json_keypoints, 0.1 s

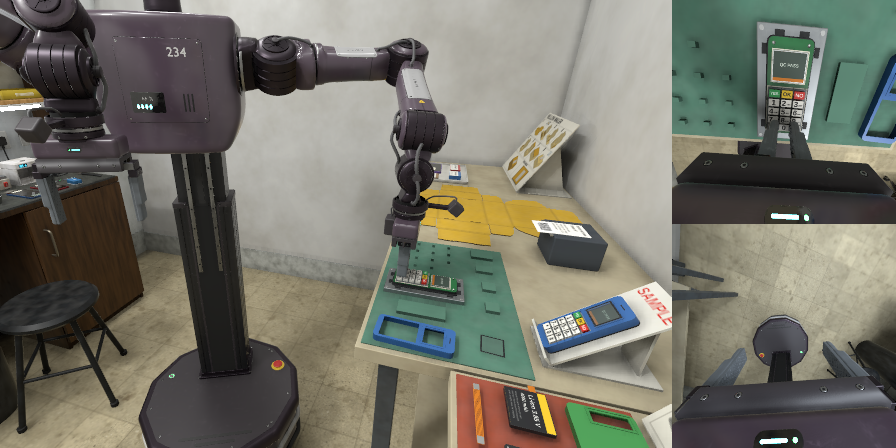R 370 -61 1058, 0 0 -100, 0 -100 0, 110. L 322 473 892, 0 -1 -100, 90 -44 1, 16. Base. Camera 947 222 1276, -90 15 -40, 16 99 2
{"right": {"points": [370.3, -60.7, 1177.7, 370.1, 4.1, 1057.5, 370.1, -125.9, 1057.8]}, "left": {"points": [321.9, 473.8, 1011.6, 338.6, 465.2, 891.7, 306.2, 480.9, 891.5]}, "base": [0.0, 0.0, 0.000]}

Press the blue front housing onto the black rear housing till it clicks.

{"right": {"points": [370.1, -60.8, 1177.7, 370.1, 4.1, 1057.6, 370.1, -125.9, 1057.7]}, "left": {"points": [322.6, 473.8, 1014.6, 339.2, 465.2, 894.7, 306.9, 480.9, 894.5]}}
